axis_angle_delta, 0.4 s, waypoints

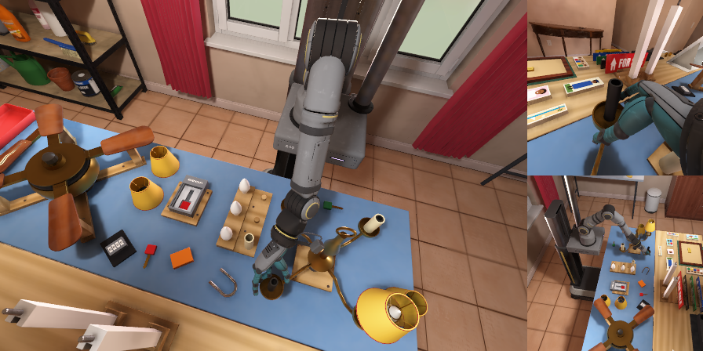R 592 5 882, 47 33 -82, 59 -81 1, 46, tips 13 -1 105, 13 80 106, 6 36 57. Base. Camera 704 -23 1511, -54 -10 -83, -27 96 6

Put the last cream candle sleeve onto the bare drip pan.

position: -0.6 -0.5 1.0; rotation: 0.35 -0.63 -0.69 0.1; gripper: 4.8; thumb: -0.1 -0.1 0.0; index: 0.0 0.1 0.0; middle: 0.0 0.0 0.4
base: 0.0 0.0 0.0
